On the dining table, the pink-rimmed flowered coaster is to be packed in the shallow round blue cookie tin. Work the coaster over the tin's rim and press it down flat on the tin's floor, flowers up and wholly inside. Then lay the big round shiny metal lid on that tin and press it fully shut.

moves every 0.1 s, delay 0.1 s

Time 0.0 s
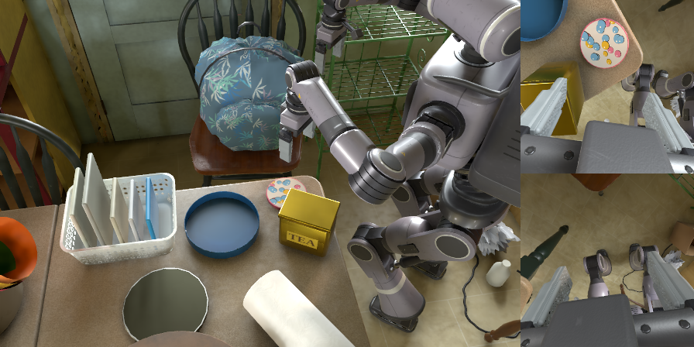C549 R549718555500600500560500580094e609681591 L519714461500600499560501580094e552668397

hold
R500497500 L500497500
R500490500e500490500 L500490500e500490500
R500482500e500481500 L500482500e500482500
R500478500e500478500 L500478500e500478500
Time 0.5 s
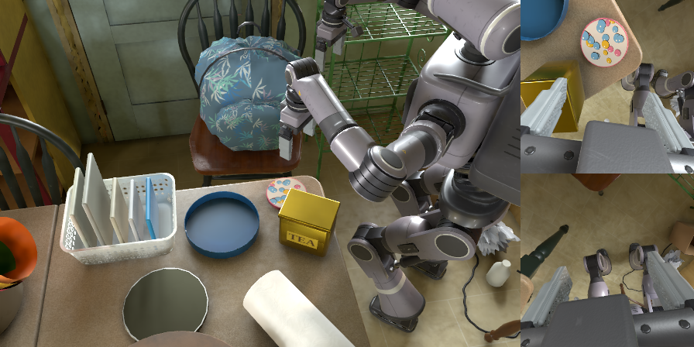C549 R549715555500600500560500580094e609679590 L519711461500600499560501580094e552667397

R500481500e500481500 L500481500e500480500
R500487500e500486500 L500487500e499485500
hold
hold
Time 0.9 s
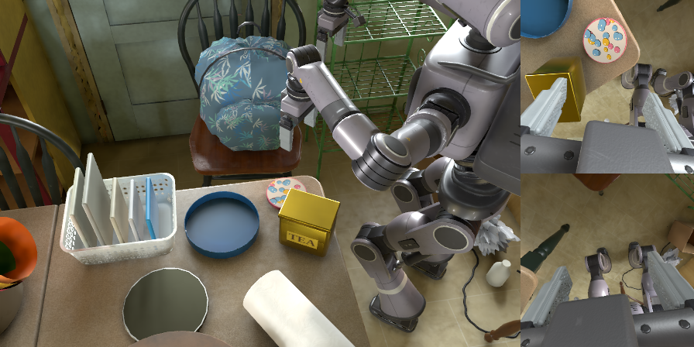C549 R549708555500600500560500580094e609671591 L520704461499600499560501580094e552658397

L500500500
hold
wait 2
L499500499
L499500498500499500500
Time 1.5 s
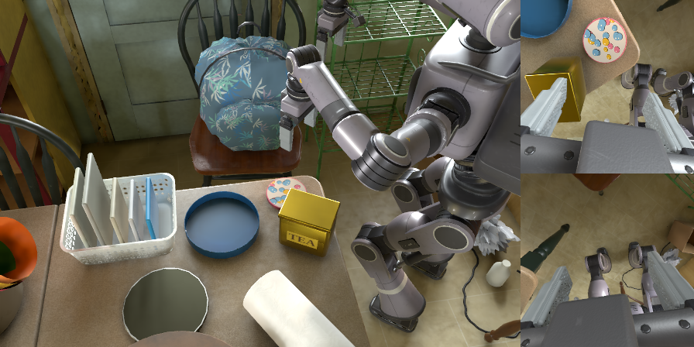C549 R549708555500600500560500580094e609671591 L520704461500600499560501580094e552658397

L498501497501498500500
L498502495502497499500e503505495
L497503493502496499500
L497503492502495499500
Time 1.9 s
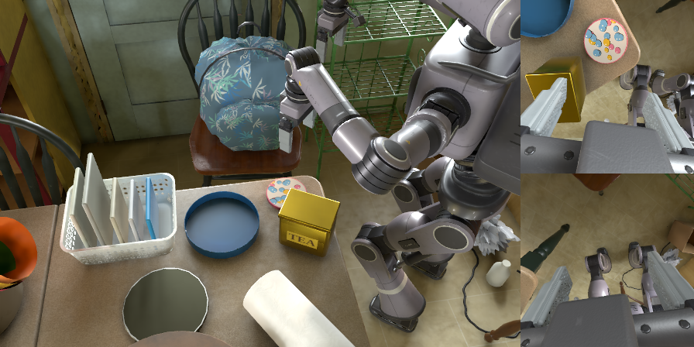C549 R549708555500600500560500580094e609671591 L519705459500600501558499582094e552660396

L496504491502494499500e503510493
L496505491502494499500e504509493
L496506492503494498500e503512493
L496508492503495497500e501516494
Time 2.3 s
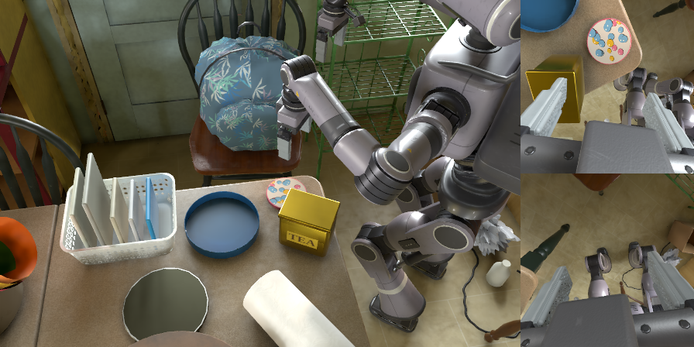C549 R549708555500600500560500580094e609671591 L517706456501600504551496586094e553664393

L496509493503495497500e501517494
L497510495503495498500e500518495
L497511497503495497500e498518497
L497512500503496496500e495520499
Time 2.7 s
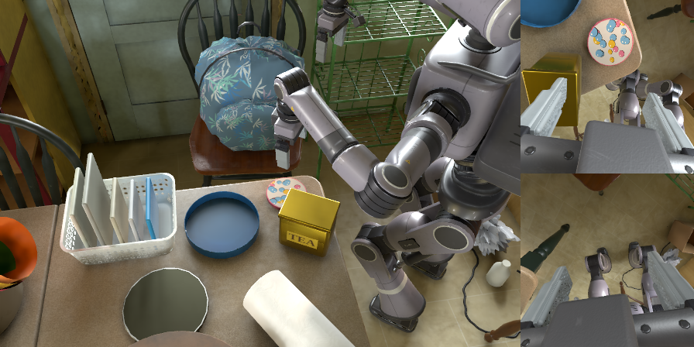C549 R549708555500600500560500580094e609671591 L516710453505599510543489589094e554672390

L497513503503497496500e493521501
L497512506502498497500e492520502
R500500500 L497512508501498497500e489519505
L497511510501499497500e488516508
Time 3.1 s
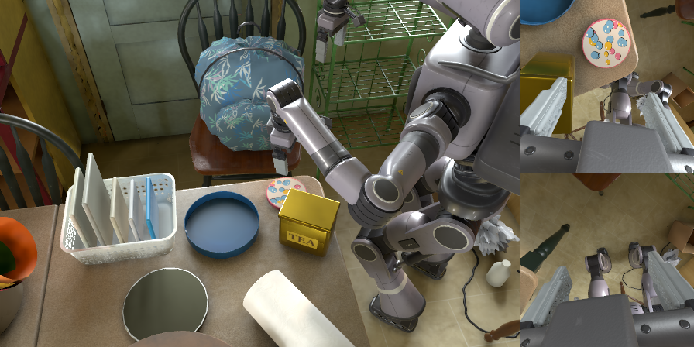C549 R549708555500600500560500580094e609671591 L514715454510599514538483591094e551680391

L497510513500501498500e487515510
Re500499499 L497508514499501498500e486512512
Re500500499 L497506515498502499500e486508513
L496504516498502500500e484505514
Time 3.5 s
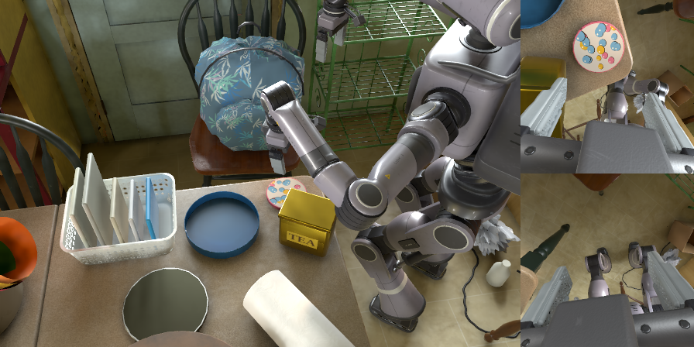C549 R549708555500600500560500580094e609671591 L513720459514598514537482591094e546687395

L496502516497503501500e484502515
Re500498500 L496501515495503502500e485498516
Re501499500 L495499514495503503500e486494516
L494497513494502503500e488493516
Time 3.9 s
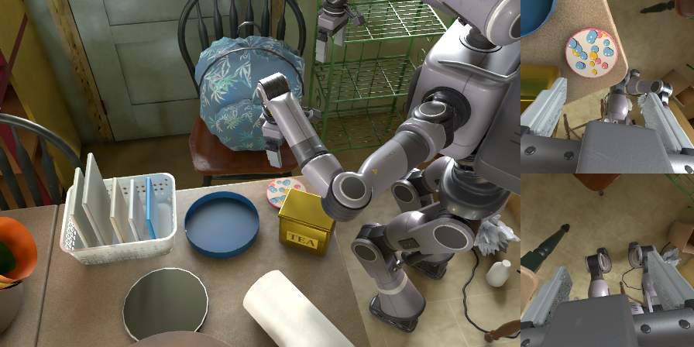C549 R549708555500600500560500580094e609671591 L511721466513599509541487590094e539688401

Re501498500 L494495511494502504500e489490515
Re499503500 L494494509494502505500e491488514
L493492507494501505500e492488513
L493491505493500505500e493484513
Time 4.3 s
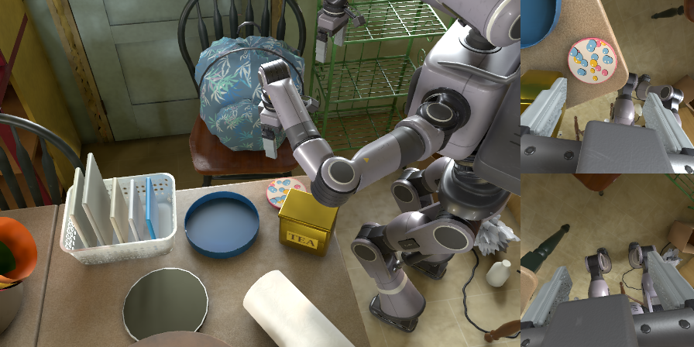C549 R549708555500600500560500580094e609671591 L509719470507600500544497590094e534684408

L493491503493500506500e495484511
L493491502494500506500e496486510
L494491501495500505500e497487509
L494491500495500505500e499488505
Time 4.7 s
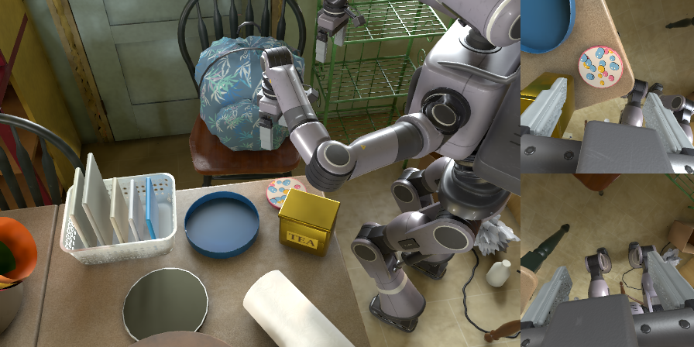C549 R549708555500600500560500580094e609671591 L506715472499599490544509589094e532677413

L495492499496499505500e499489506
L496494499496499504500e499492505
L496495499497499503500e499493505
L497496499e500494503
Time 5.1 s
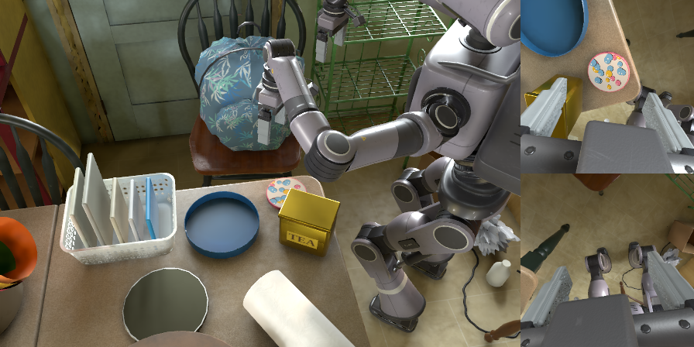C549 R549708555500600500560500580094e609671591 L504712472493598483542518589094e531673415

L499497499499500501500
L500499500
hold
hold
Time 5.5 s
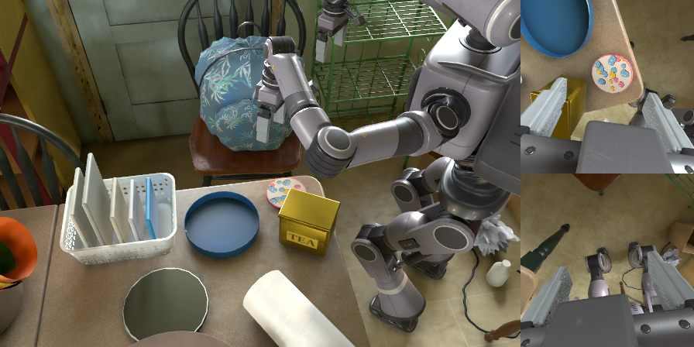C549 R549708555500600500560500580094e609671591 L503710472491598481542521588094e531671416

hold
L503510496495500503460
L507520492489501505460
L509525490487501506460
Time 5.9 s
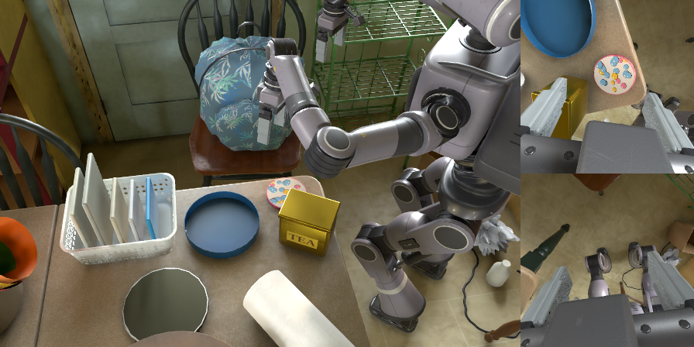C549 R549708555500600500560500580094e609671591 L504713471488596476541526587094e531671416

L509524490487501506500
L509524490487501506460e497498507
L509524490487500507460e496496511
L508524490487500507460e495498511
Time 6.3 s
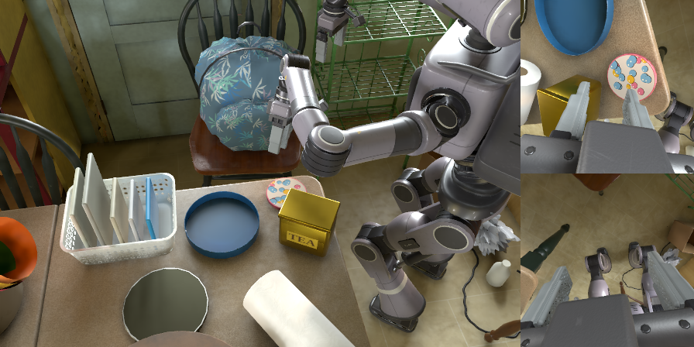C549 R549708555500600500560500580094e609671591 L507724466479588458539547579028e530673418

L508525490487501506485
L508524491487501506500
L509524491487501506500
L508524491488501506500
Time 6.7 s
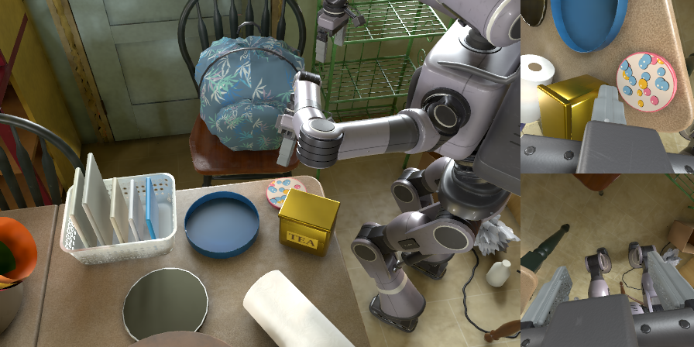C549 R549708555500600500560500580094e609671591 L511734462471576442534565568000e527673424

L507526491489500505500
L505533494493500504500
L503539497496500502500
L502532499498500501500e495511514
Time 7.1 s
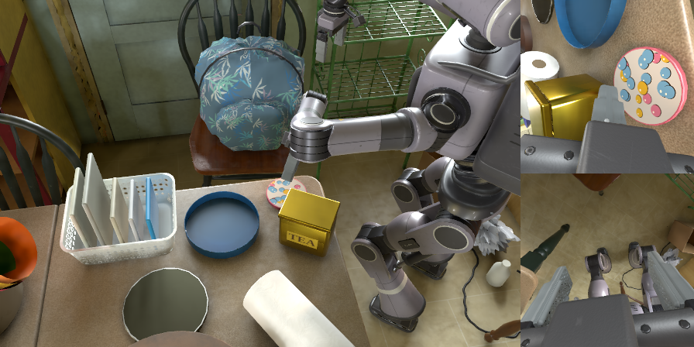C549 R549708555500600500560500580094e609671591 L514747459465565432530576558000e524678432

L501521500
L500514500
L500513500
L500508500
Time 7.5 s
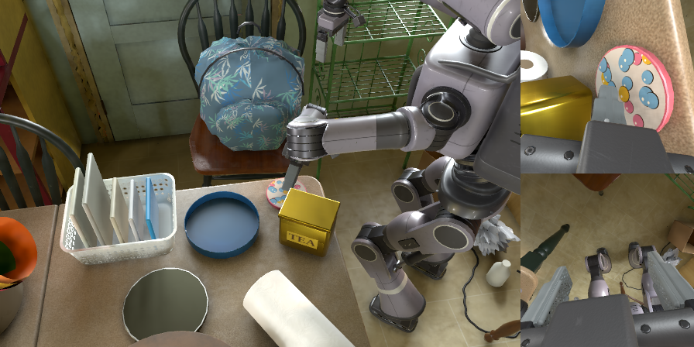C549 R549708555500600500560500580094e609671591 L514756459465564431529577557000e522683437

hold
hold
hold
L500501500
L500503500
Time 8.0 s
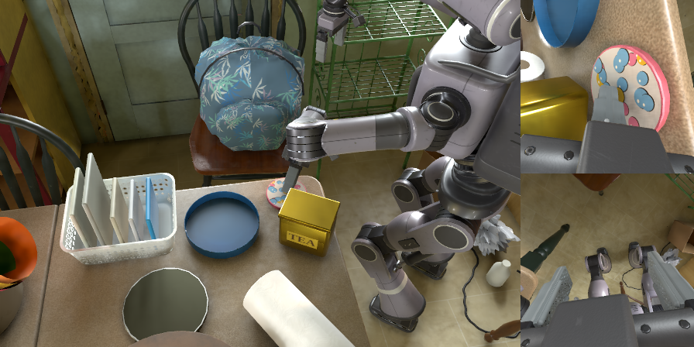C549 R549708555500600500560500580094e609671591 L514758459465564432529577557000e522684437

L500503500
hold
hold
L500503500
L500504500
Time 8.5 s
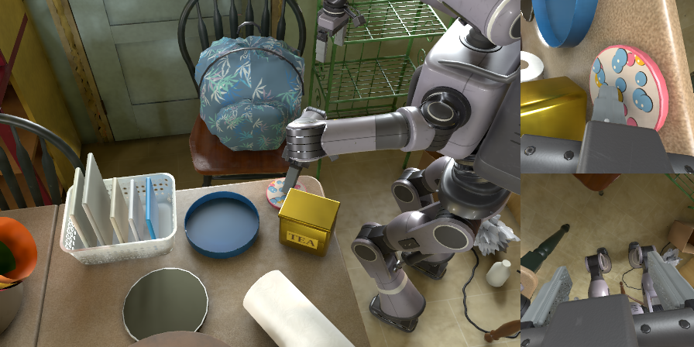C549 R549708555500600500560500580094e609671591 L514758459465564432529577557000e522684437

L500505500
hold
hold
L499505510
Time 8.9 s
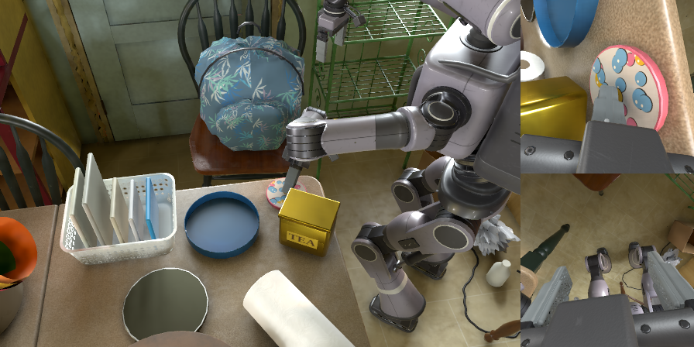C549 R549708555499600500560500580094e609671591 L514758459464563431529578556000e522684438

L497504520
L497504524
L497501522501500499540
L500489517501500499540
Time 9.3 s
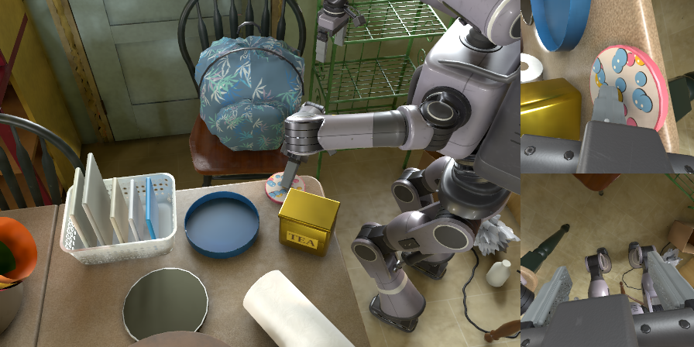C549 R549708555500600500560500580094e609671591 L513758466465563431529577556000e521685444

L501476517500501500540
L503479528496501502530e501487533
L502492541493500504500e504491557
L501506540492499504500e507504557
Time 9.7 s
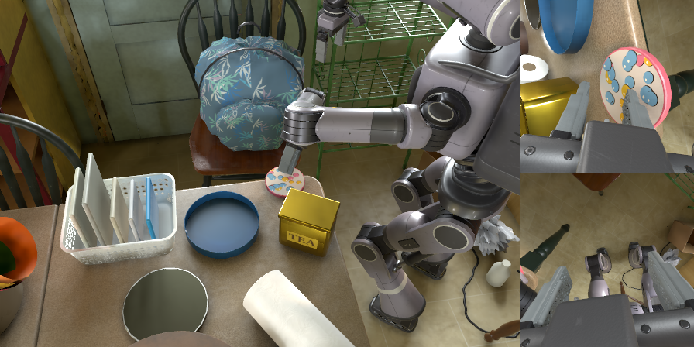C549 R549708555500600500560500580094e609671591 L513752475464562430529579555042e521682452

L502516531493500504500
L501525516494500503500
L500526506496500502500
L500518500498501501500
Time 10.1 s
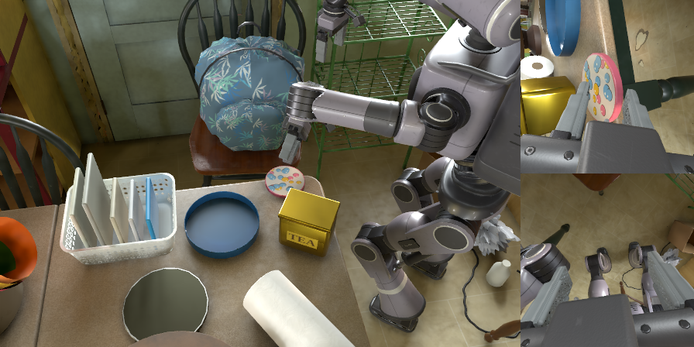C549 R549708555500600500560500580094e609671591 L514757488461552424524586546042e524687472

hold
hold
hold
L496500493
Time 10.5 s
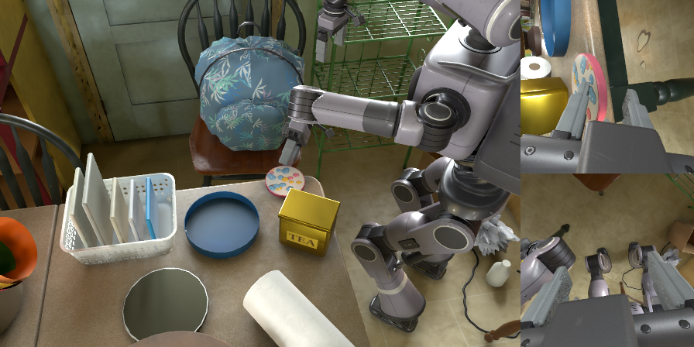C549 R549708555500600500560500580094e609671591 L514762488460550423523587544042e525691475

L492500486
L489500483
L490500484
L495500490
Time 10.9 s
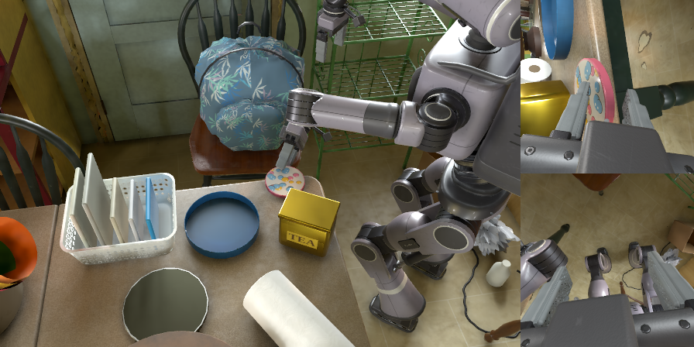C549 R549708555500600500560500580094e609671591 L511762484460550423523587544042e524690470

hold
hold
L500500500500499500460
L499500500500499500460
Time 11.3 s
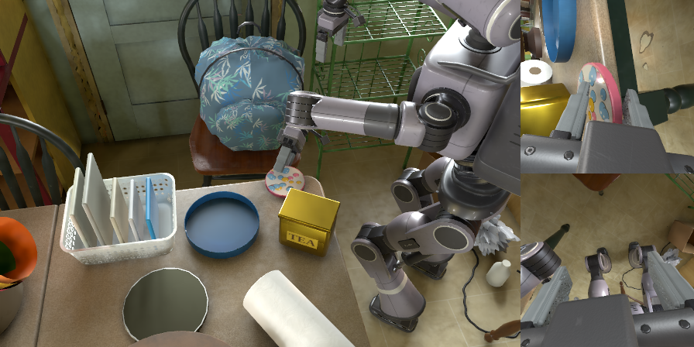C549 R549708555500600500560500580094e609671591 L510762481460550423523587544042e523689468

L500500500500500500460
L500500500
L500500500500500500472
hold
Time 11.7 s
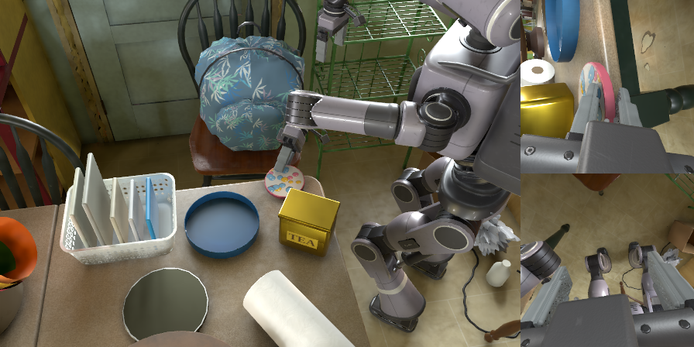C549 R549708555499600500560500580094e609671591 L510761481460549422522587543023e523689468

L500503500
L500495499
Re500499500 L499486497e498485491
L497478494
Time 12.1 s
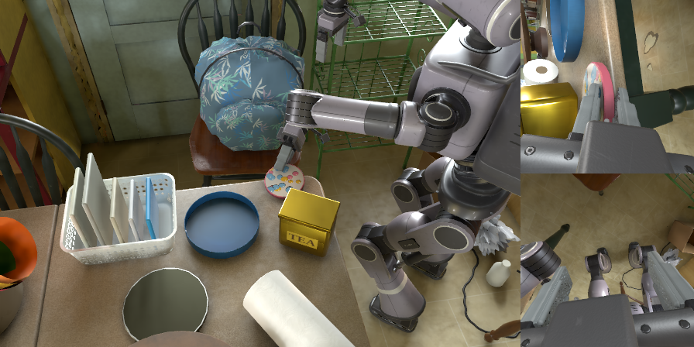C549 R549708555500600500560500580094e609671591 L509758481460548422522588542019e523688468

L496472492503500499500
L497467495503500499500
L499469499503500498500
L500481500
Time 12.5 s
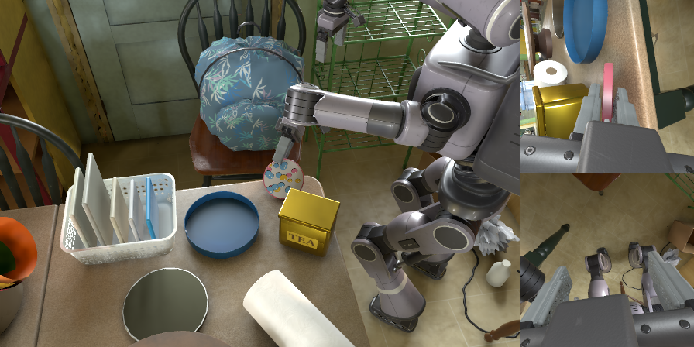C549 R549708555500600500560500580094e609671591 L508746479461552424524586546019e522680461

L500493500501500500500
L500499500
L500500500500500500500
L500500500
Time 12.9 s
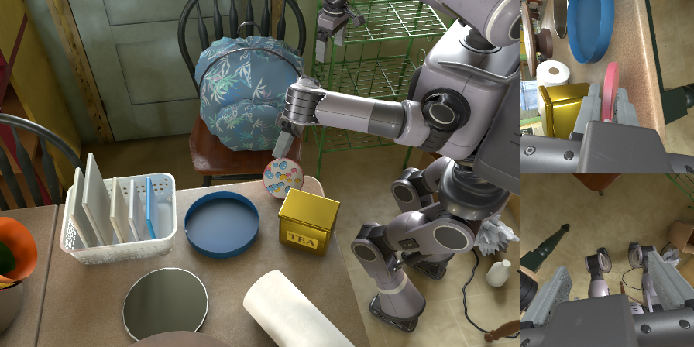C549 R549708555500600500560500580094e609671591 L508743479461553425524585547019e522677459

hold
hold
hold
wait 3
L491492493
